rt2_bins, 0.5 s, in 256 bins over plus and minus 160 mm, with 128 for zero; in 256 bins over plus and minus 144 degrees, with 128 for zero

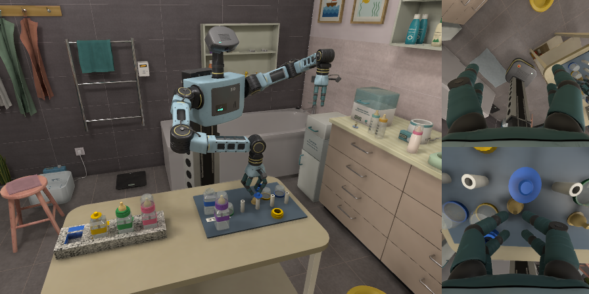R 466 -149 66, 0 0 -100, -35 -94 0, 20, tips 19 -18 131, 19 18 131, -19 18 131, -19 -18 131. L 428 365 369, 0 0 -100, 52 -86 0, 112, tips 19 66 131, 19 -66 131, -19 -66 131, -19 66 131. Base. Camera 1149 -941 757, -68 60 -42, 66 75 0

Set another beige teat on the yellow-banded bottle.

0 126 128 115 128 128 128 210 128 128 128 128 128 128 128 128 128 128 128 128 128 128 128 128 128 128 0 128 128 128 128 128 128 128 128 128 128 128 128 128 128 128
